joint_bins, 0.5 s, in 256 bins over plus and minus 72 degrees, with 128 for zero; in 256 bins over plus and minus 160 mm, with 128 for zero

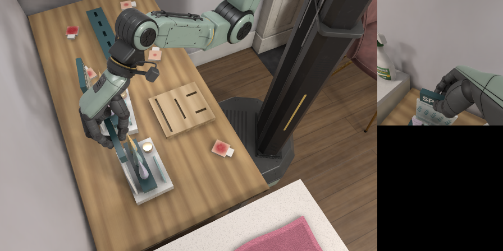R joints -46 17 106 8 -80 24, 460 491 289, -16 34 -93, 85 52 4, 11, tips 20 40 149, 31 70 150, 8 70 150, -13 52 67. Torso joints 796. Base. Camera 249 795 934, 5 -48 -88, -100 -10 0

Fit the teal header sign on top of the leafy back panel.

129 129 123 129 132 126 0 128 128 128 128 128 128 128 128 128 128 128 128 128 128 128 128
